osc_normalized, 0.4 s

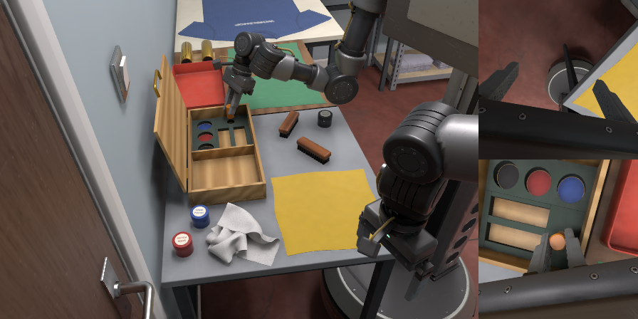R 447 -446 872, 42 3 -90, 6 -100 0, 21. L 479 259 950, 0 0 -100, 0 -100 0, 110. Camera 852 500 1553, -31 -69 -66, -89 46 -6

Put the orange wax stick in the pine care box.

[-0.001, -0.007, -0.128, 0.000, 0.000, 0.000, 1.00, 0.000, 0.000, 0.000, 0.000, 0.000, 0.000, -1.00]
